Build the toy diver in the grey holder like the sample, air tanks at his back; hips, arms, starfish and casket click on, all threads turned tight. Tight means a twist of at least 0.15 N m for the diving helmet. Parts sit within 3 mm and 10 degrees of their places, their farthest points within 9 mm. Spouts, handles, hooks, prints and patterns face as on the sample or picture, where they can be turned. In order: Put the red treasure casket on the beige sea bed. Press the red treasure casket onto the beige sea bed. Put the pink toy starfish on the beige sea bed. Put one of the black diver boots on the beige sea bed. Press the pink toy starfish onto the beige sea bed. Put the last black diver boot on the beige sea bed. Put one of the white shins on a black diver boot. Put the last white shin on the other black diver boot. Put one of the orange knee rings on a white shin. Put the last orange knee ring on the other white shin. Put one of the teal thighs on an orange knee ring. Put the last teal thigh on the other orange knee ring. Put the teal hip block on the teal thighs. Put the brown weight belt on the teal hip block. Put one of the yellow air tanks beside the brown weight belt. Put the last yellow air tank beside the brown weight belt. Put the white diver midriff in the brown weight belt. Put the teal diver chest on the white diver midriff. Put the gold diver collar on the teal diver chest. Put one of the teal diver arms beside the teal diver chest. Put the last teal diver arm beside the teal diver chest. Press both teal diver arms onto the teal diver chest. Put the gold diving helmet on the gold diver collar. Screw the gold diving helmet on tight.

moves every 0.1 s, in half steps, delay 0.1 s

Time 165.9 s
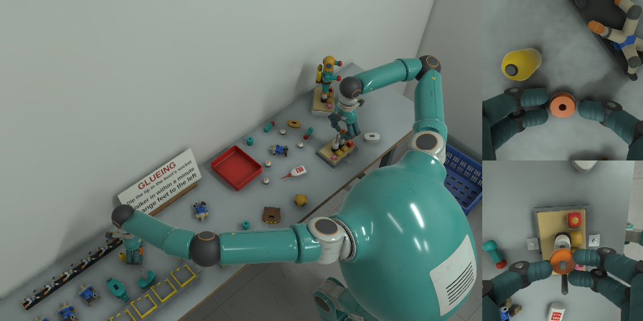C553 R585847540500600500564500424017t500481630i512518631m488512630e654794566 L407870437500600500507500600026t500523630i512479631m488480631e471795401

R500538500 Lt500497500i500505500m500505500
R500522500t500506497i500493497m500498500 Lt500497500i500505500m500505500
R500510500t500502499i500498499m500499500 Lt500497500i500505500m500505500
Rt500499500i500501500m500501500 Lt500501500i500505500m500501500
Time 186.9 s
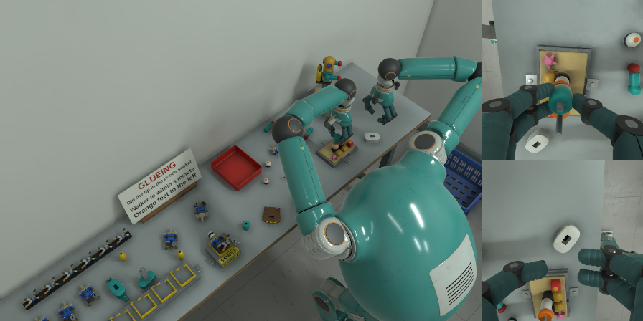C553 R617840555500600500564500423029t500476630i512523631m488522630e691782545 L580845536501600498435502576016t500517645i512483646m488484646e529774484

Lt500502500i500498500m500498500
Lt500503500i500497500m500497500
Lt500504500i500496500m500496500
hold
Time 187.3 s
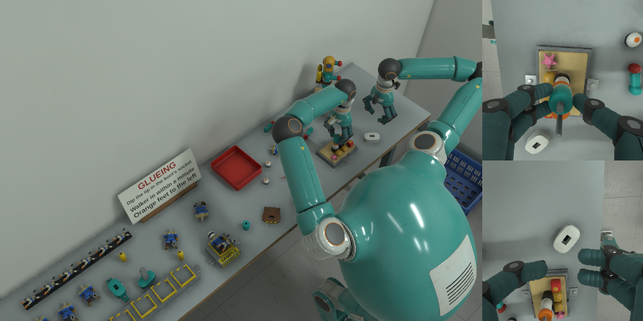C553 R617840555500600500564500423029t500476630i512523631m488522630e691782545 L580845536501600498435502576023t500521645i512480646m488481647e529774484

Lm500496500
Li500498500
Lt500501500
hold
hold
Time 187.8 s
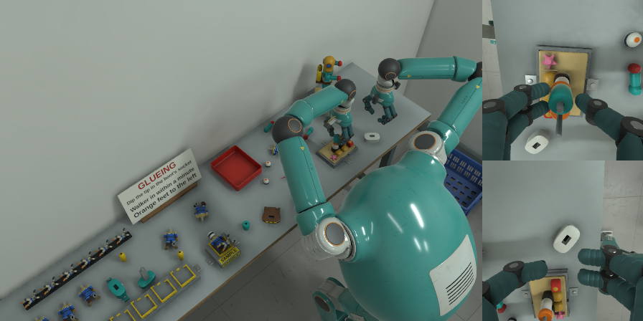C553 R617840555500600500564500423029t500476630i512523631m488522630e691782545 L580845536501600498435502576028t500523645i512478646m488477647e529774484

L500488500
L498474500
L492458494
L484450484t500503500i500497500m500497500
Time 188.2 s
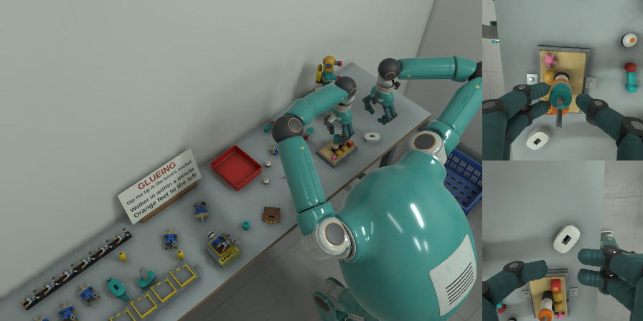C553 R618840555500600500564500423029t500476630i512523631m488522630e691781545 L579841536501600498435502576029t500523645i512477646m488477647e529772483

L470466470
L455490459
L437504445
L425512431e417484445
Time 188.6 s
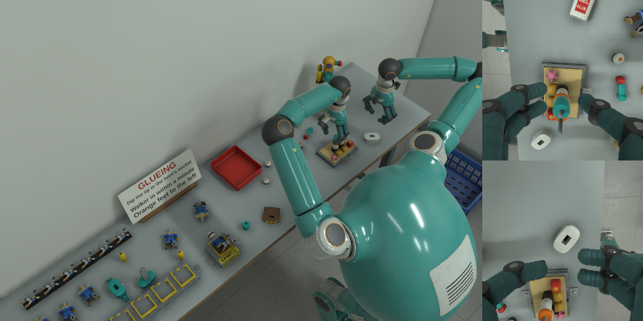C553 R618840555500600500564500423029t500476630i512523631m488522630e691781545 L572835529501600499435502576034t500526645i512475647m488475647e521767478

L417516423e413488435
L413516421e415492427
L411516419
L413516419
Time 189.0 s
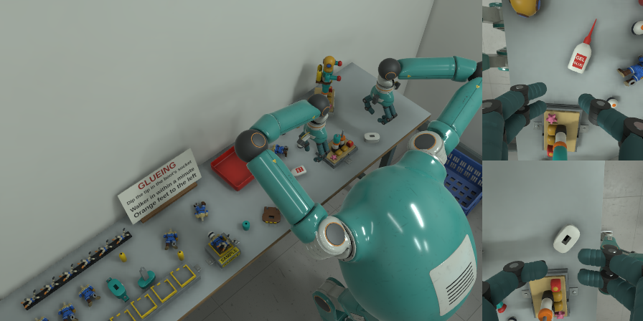C553 R617840555500600500564500423029t500476630i512523631m488522630e692781545 L553839512501600499435501576034t500526645i512474647m488474647e502765464

L413516419
L413516419
L413516421500500502500e444512397
L413516421e452514389
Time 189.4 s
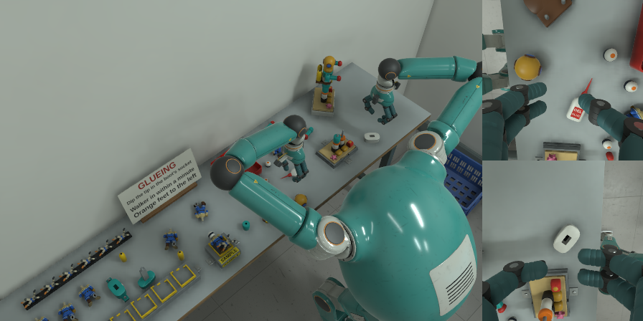C553 R617840555500600500564500423029t500476630i512523631m488522630e692781545 L534842494501600499435501576034t500526645i512474647m488474647e485767443

L413516419e460522385
L413516419e468526378
L411516419e480528376
L413516421
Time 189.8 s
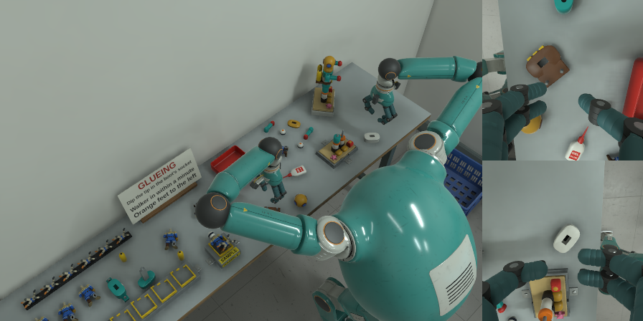C553 R617840555500600500564500423029t500476630i512523631m488522630e692781545 L514846476501600500435501576034t500526645i512474647m488474647e476772417

L423514429
L435512441
L453508459500498502500
L472506474
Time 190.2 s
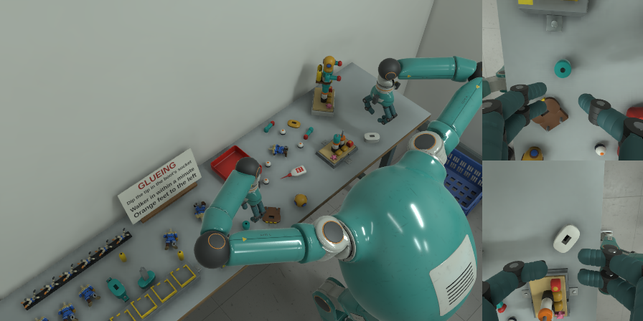C553 R617840555500600500564500423029t500476630i512523631m488522630e692781545 L498849461501600499435501576034t500526645i512474647m488474647e476778392

L488502490500500500500
L496500498
hold
hold
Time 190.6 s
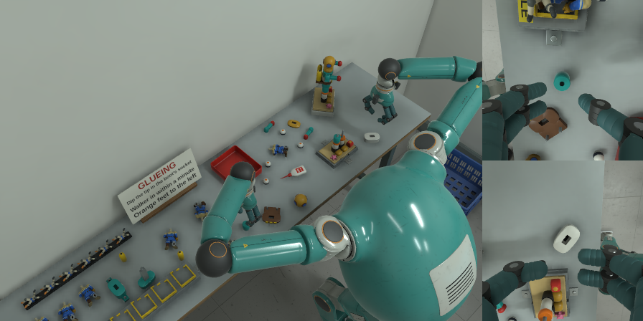C553 R618840555500600500564500423029t500476630i512523631m488522630e691781545 L496849459501600500435501576034t500526645i512474647m488474647e477780387

L500508500
L500518500
L500534500
L500546500502500502500
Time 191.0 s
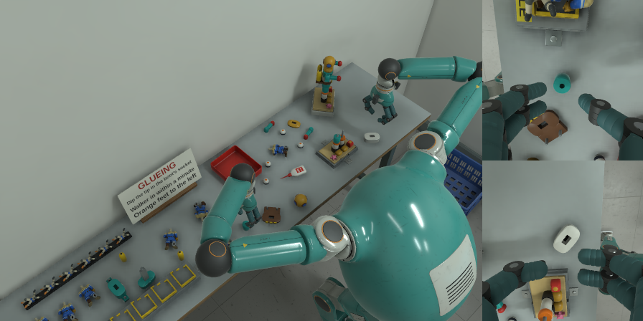C553 R618840555500600500564500423029t500476630i512523631m488522630e691781545 L496852459501600500435501576035t500526645i512474647m488474647e477780387

L500548500
L500542500t500497500i500503500m500503500
L500530500
L500518500
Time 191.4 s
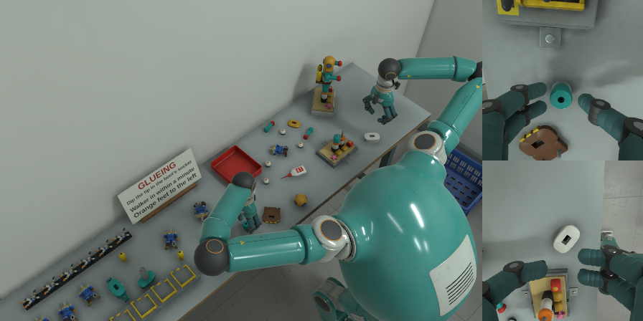C553 R617840555500600500564500423029t500476630i512523631m488522630e691781545 L496862459500600500435500576031t500524645i512476647m488476647e476783390

L500510500t500497499i500503499m500503499
Lt500500501i500501500m500501500
hold
Lt500498501i500503501m500503501
Lt500495500i500504500m500504500
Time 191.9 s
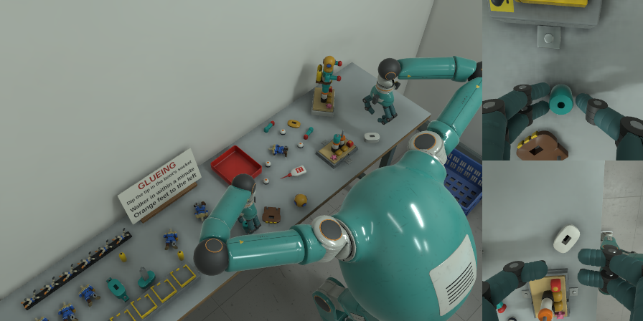C553 R617840555500600500564500423029t500476630i512523631m488522630e691781545 L496864459500600500435500576028t500523646i512478647m488478647e475783390

Lt500494500i500505500m500505500
Lt500494500i500505500m500506500
Lt500494500i500505500m500505500
Lt500499500i500505500m500501500
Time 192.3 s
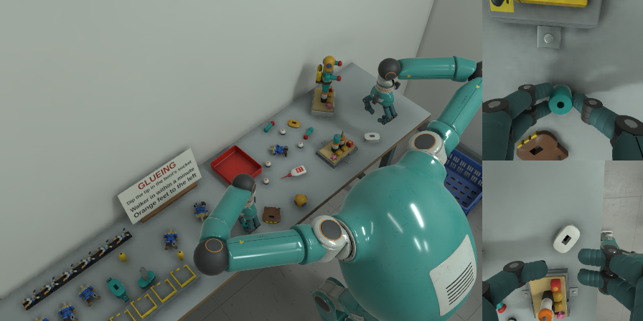C553 R617840555500600500564500423029t500476630i512523631m488522630e691781545 L496864459500600501435500576018t500518646i512482647m488482647e475783390

Lt500495498i500503499m500503499
Lt500492496i500505497m500506497
L500498500t500489495i500506497m500507497
L500490500t500492497i500505498m500506498
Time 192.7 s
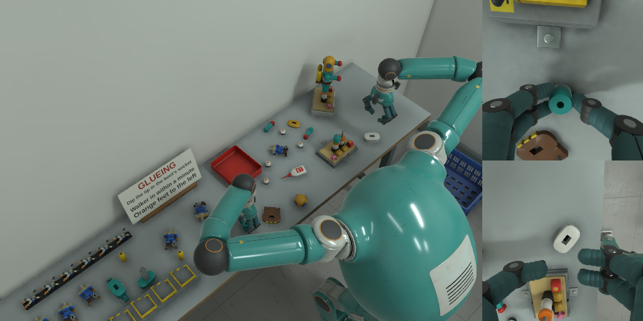C553 R617840555500600500564500423029t500476630i512523631m488522630e691781545 L496864459500600500435500576016t500517645i512483646m488483647e475783390

L500478500e504490494
L500460500e508484492
L500446500
L500450500
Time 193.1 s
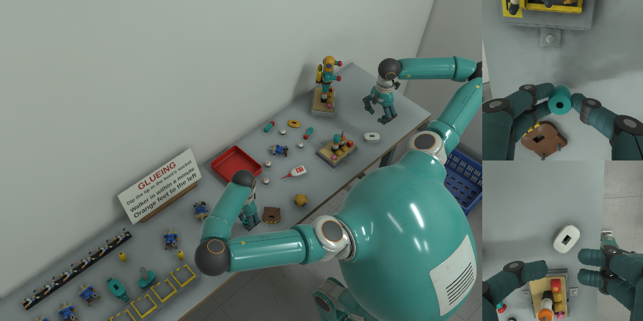C553 R617840555500600500564500423029t500476630i512523631m488522630e691781545 L496857459500600501435499576016t500516645i512483646m488483647e476781389

L500466500
L500484500
L500494500
hold
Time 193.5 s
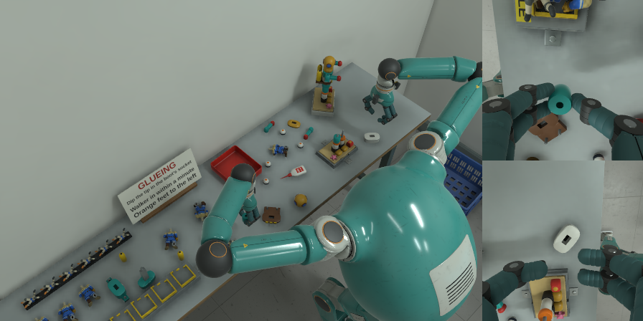C553 R617840555500600500564500423029t500476630i512523631m488522630e691782545 L496851459500600501435499576016t500516645i512483646m488483647e477780387

hold
L510500508
L524500520
L545496539
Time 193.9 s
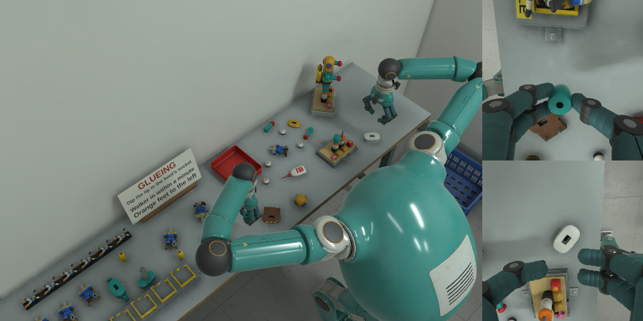C553 R617840555500600500564500423029t500476630i512523631m488522630e691782545 L498850461500600501435499576016t500516645i512483646m488483647e477779390

L563490557
L579482571e498464612
L589478577
L591476579500500500500
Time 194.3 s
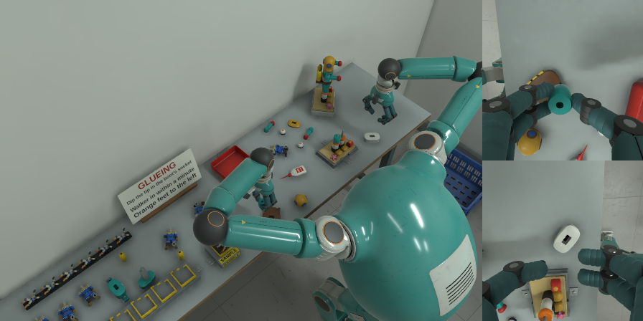C553 R617840555500600500564500423029t500476630i512523631m488522630e691781545 L515847475500600500435500576016t500516645i512483646m488483647e476772413

L591474579
L591472579e544470619
L591474579e554470611
L591474579e562476605
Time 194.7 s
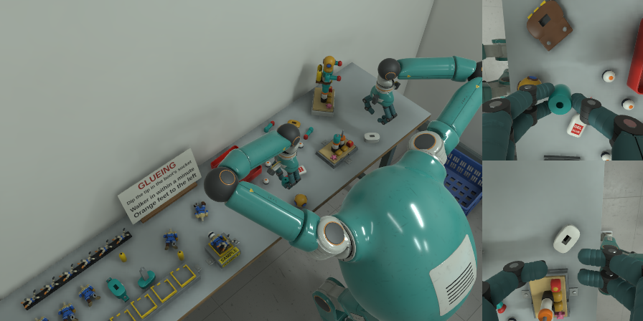C553 R617840555500600500564500423029t500476630i512523631m488522630e691781545 L532842491499600500435500576016t500516645i512483646m488483647e482768434

L591474579e569480599
L591472579e575484591
L591472579i500506498m500507498e579490585
L589474577t500492497i500507498m500508497e583494577
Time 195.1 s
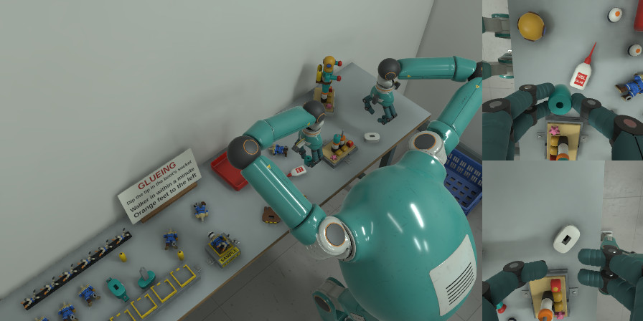C553 R617840555500600500564500423029t500476630i512523631m488522630e691781545 L555835511500600500435500576016t500516645i512483646m488483647e501762461

L585476575
L573480563500502498500t500491497
L561484551t500490496i500508497m500508497
L551486545
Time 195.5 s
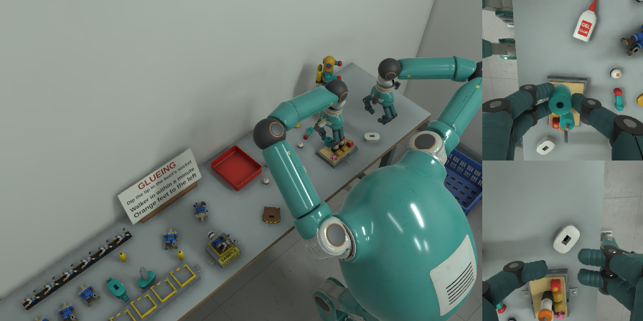C553 R618840555500600500564500423029t500476630i512523631m488522630e691781545 L570831524500600499435501576016t500517645i512483646m488483646e515763472

L549488543
L549490543
L549494543
L549502541
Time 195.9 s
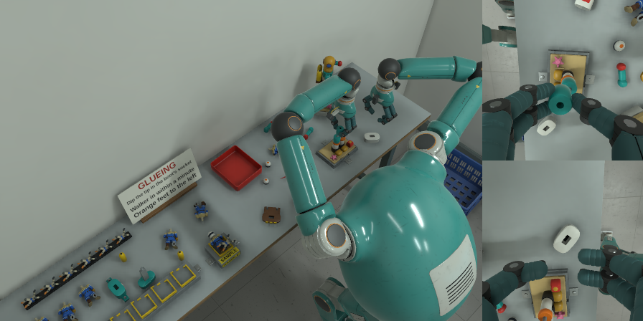C553 R618840555500600500564500423029t500476630i512523631m488522630e691781545 L582828535500600499435501576016t500516645i512484646m488483646e531765481

L547510539
L532518528
L516524516
L506516508
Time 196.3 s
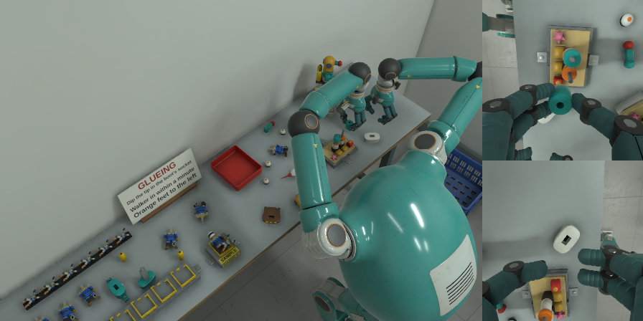C553 R618840555500600500564500423029t500476630i512523631m488522630e691781545 L590832541500600499435501576016t500516645i512484646m488483646e541770485

hold
hold
hold
L490502498
L480504498
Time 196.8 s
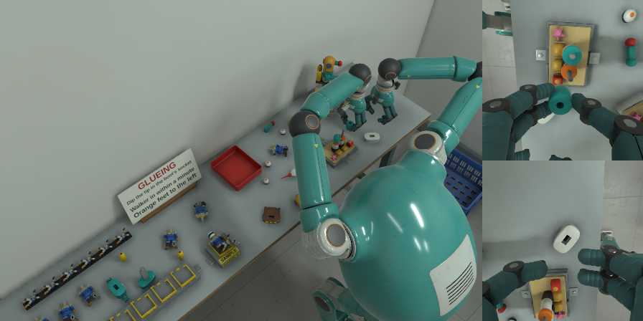C553 R618840555500600500564500423029t500476630i512523631m488522630e691781545 L590833541500600500435501576016t500516645i512484646m488483646e540770485

L478504500
L482504500
L488508498
L494512500
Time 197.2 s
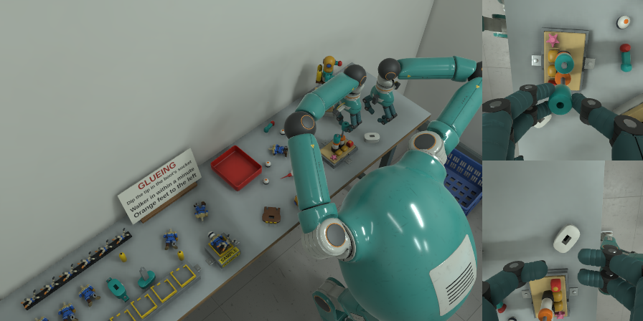C553 R617840555500600500564500423029t500476630i512523631m488522630e691781545 L585834541500600500435500576016t500516645i512484646m488483646e537770485

L498512500
L500510500
hold
L500502500
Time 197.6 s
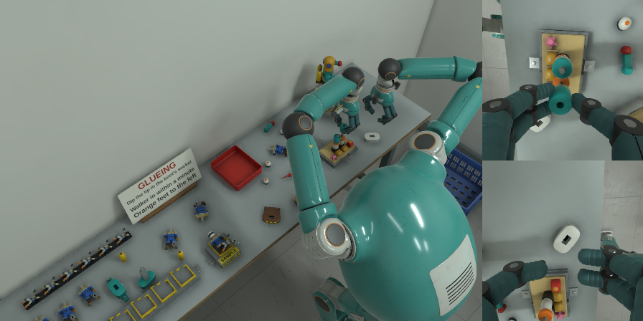C553 R618840555500600500564500423029t500476630i512523631m488522630e691781545 L585836541501600500435501576016t500516645i512484646m488483646e536771485

hold
hold
L500510500
L500520500
L500530500
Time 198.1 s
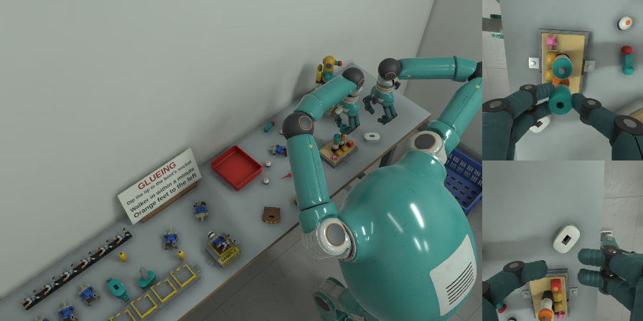C553 R618840555500600500564500423029t500476630i512523631m488522630e691781545 L585837541500600500435501576016t500516645i512484646m488483646e536772485

L500536500
L500530500
L500518500t500493497i500506498m500506498
L500508500t500498499i500502499m500502499
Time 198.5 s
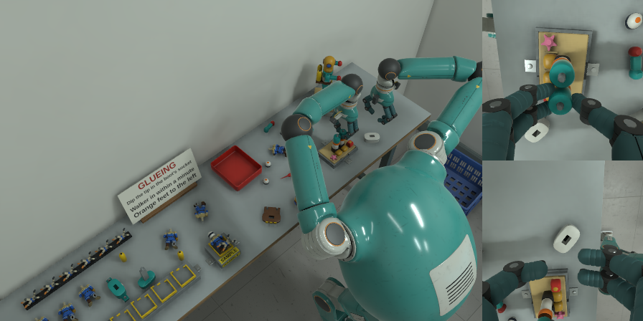C553 R617840555500600500564500423029t500476630i512523631m488522630e691781545 L585844541500600500435501576016t500516645i512484646m488483646e536775486

Lt500501500i500499500m500499500
Lt500502500i500498500m500498500
Lt500503500i500497500m500497500
Lt500504500i500496500m500496500
hold
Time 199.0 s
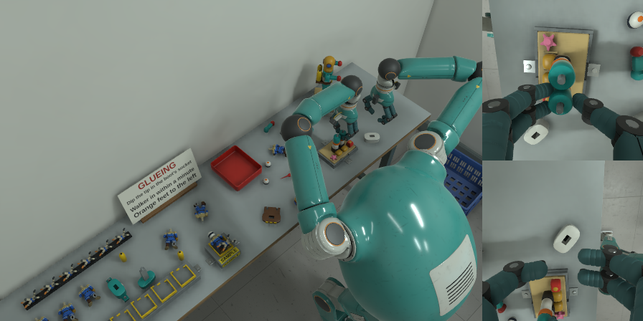C553 R617840555500600500564500423029t500476630i512523631m488522630e691781545 L585845541500600500435501576021t500520645i512481646m488481646e536775486

Lt500503500m500498500
hold
hold
hold
L500488500t500508500i500491500m500492500
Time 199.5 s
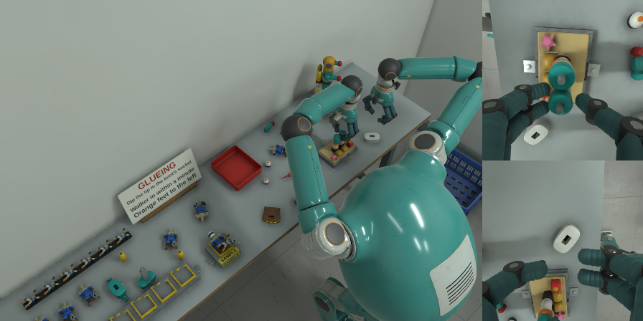C553 R617840555500600500564500423029t500476630i512523631m488522630e691781545 L585845541500600500435501576027t500523645i512478646m488478646e536775486

L498472500t500517500i500483500m500483500
L490456494t500520500i500479500m500479500
L480448488500504500500t500515500
L462462479500510500500
